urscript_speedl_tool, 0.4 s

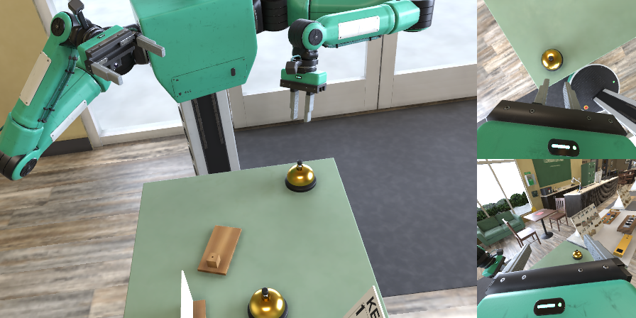R -257 424 856, 78 17 -60, -61 3 -79, 110. L 78 707 1024, -13 95 -29, -80 7 59, 30. Camera 878, -8 63 77, 99 12 0

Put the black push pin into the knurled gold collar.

halt
